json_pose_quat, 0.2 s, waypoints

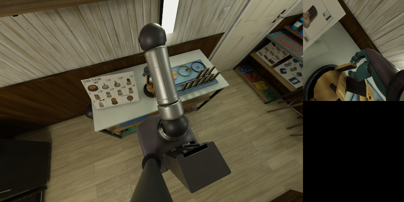R 596 -58 169, 3 -7 -100, 95 30 0, 24, tips 15 27 124, 24 66 125, 6 67 126, -10 41 62, -22 39 57. Base. Camera 1 132 919, 41 -15 -90, -35 -94 0
{"arm": {"position": [0.596, -0.058, 0.169], "rotation": [0.031, 0.592, 0.805, -0.020], "gripper": 0.024, "thumb": [0.015, 0.027, 0.124], "index": [0.024, 0.066, 0.125], "middle": [0.006, 0.067, 0.126], "ring": [-0.010, 0.041, 0.062], "little": [-0.022, 0.039, 0.057]}, "base": [0.000, 0.000, 0.000]}

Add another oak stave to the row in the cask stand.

{"arm": {"thumb": [0.015, 0.028, 0.125], "index": [0.024, 0.066, 0.126], "middle": [0.006, 0.066, 0.126], "ring": [-0.010, 0.041, 0.064], "little": [-0.021, 0.039, 0.060]}}
